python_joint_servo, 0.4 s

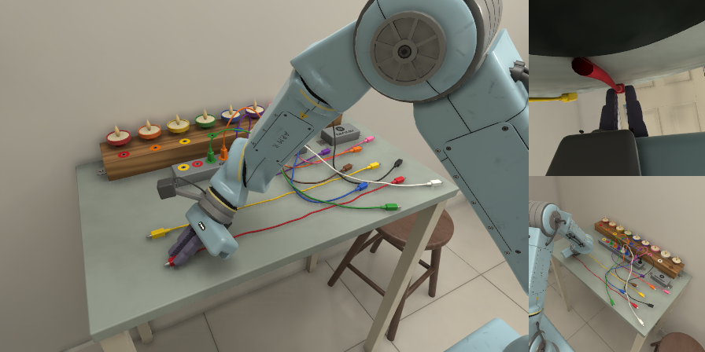R joints -35 39 -10 108 67 61 28, 481 372 807, -9 76 -65, -99 -12 0, 11. Torso joints 374. Base. Camera 91 419 1244, 71 -38 -60, -45 -89 2
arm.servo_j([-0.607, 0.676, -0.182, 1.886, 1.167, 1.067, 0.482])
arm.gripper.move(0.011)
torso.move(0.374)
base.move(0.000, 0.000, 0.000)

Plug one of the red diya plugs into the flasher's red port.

arm.servo_j([-0.687, 0.600, -0.262, 1.809, 0.938, 1.052, 0.726])
arm.gripper.move(0.000)
